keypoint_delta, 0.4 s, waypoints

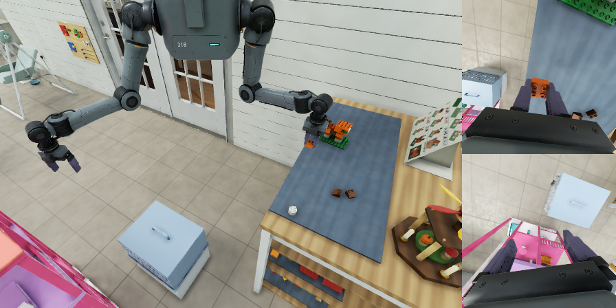R -758 751 699, 0 100 0, 100 0 -6, 94. L 356 727 815, 0 100 0, 87 0 -50, 31. Base. Camera 1698, -2 70 72, 100 2 0

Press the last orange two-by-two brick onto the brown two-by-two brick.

R500500500 L592476617474499515529499488
